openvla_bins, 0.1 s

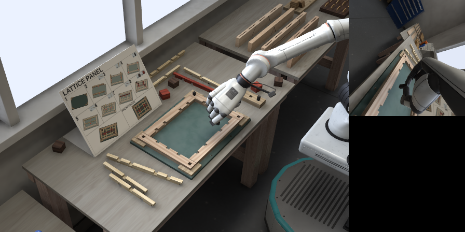R 169 16 1825, -32 49 81, -64 52 -57, 0, tips 24 51 154, 26 79 156, 9 64 89, -14 60 80, -31 59 72. Base. Camera 1318, 0 -74 -67

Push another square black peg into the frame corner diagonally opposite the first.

117 138 116 128 128 128 0 128 128 128 128 128 128 128 128 128 128 128 128 128 128 128 128 128 128
